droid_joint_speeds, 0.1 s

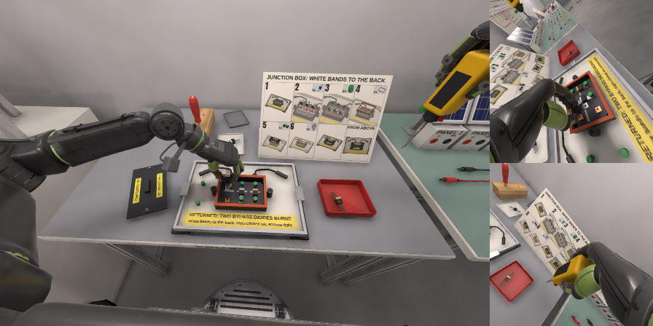R joints 120 69 -78 90 99 -93 5, 455 -379 331, 0 0 -100, 94 34 0, 36, tips 16 21 124, 21 72 126, 4 72 125, -13 67 121, -28 67 109. L joints 82 49 -81 116 98 -57 -20, 401 74 72, 2 -4 -100, -12 99 -4, 12, tips 15 -33 124, 24 -60 125, 6 -60 125, -10 -42 56, -22 -42 51. Torso joints 392. Base. Head 4 48. Camera 101 4 479, 66 4 -75, 7 -100 0

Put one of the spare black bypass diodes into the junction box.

[0.00, 0.00, 0.00, 0.00, 0.00, 0.00, 0.00, 0.78, 0.000, 0.000, 0.000, 0.000, 0.000, 0.000, 0.000, 0.000, 0.000, 0.000, 0.000, 0.000, 0.000, 0.000, 0.000, -0.19, 0.00, -0.03, -0.03, 0.01, 0.08, -0.32, 1.00, 0.000, 0.000, 0.000, 0.000, 0.000, 0.000, 0.000, 0.000, 0.000, 0.000, 0.000, 0.000, 0.000, 0.000, 0.000, 0.000, 0.000, 0.000, 0.00, 0.00, 0.00]
